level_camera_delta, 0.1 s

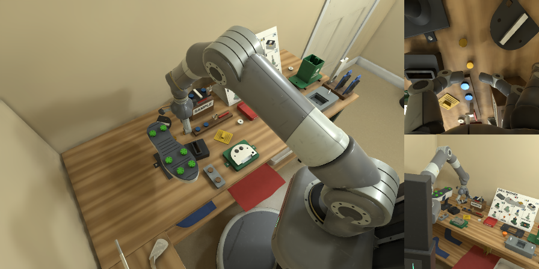R -87 815 646, 1 100 0, -33 0 94, 29, tips 0 -27 158, 30 125 156, 0 25 160, -30 125 157. Base. Camera 875, 0 81 59, 100 0 0

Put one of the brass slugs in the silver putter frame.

R500517500501500501499t500500500i500500500m500500500r500500501 B500500500
